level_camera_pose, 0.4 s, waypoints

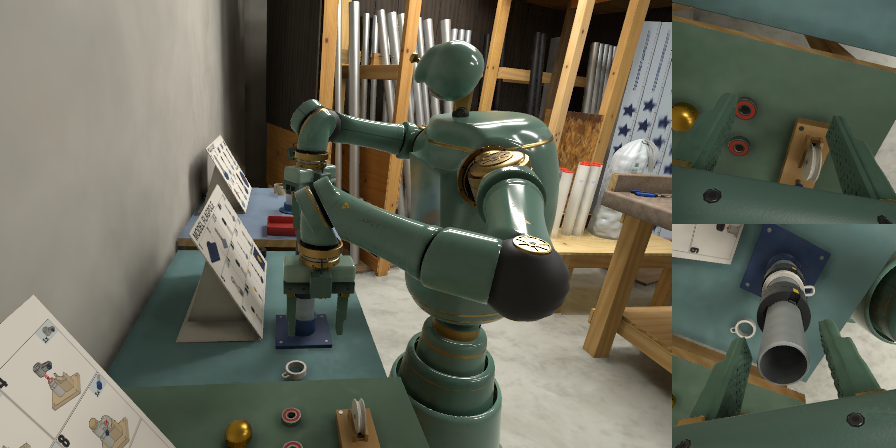R -41 285 829, 0 100 1, 69 0 73, 52. L -7 383 572, 0 100 -2, 99 0 13, 68. Base. Camera 575, 2 33 94, 100 -7 0
R490571457500600501569500573052 L498596393500600498599500513068 B500500500

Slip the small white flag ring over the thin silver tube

R486560466 L493608407500600499593500463068
